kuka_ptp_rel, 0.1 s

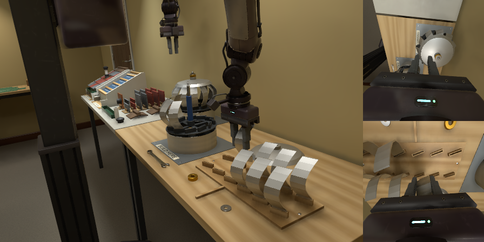R joints 80 65 -122 108 -47 -17 123, 371 -305 872, 6 2 -100, -8 100 1, 34. L joints 130 53 -138 96 -74 21 35, 495 357 1132, 0 0 -100, 100 0 0, 22. Torso joints 867. Base. Camera -114 -897 1183, 42 86 -29, 88 -46 -8

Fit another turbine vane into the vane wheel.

R: PTP_REL {A1 1.39, A2 -2.73, A3 -0.45, A4 2.80, A5 -2.15, A6 -1.44, A7 0.00}
R: GRIP(21.9)
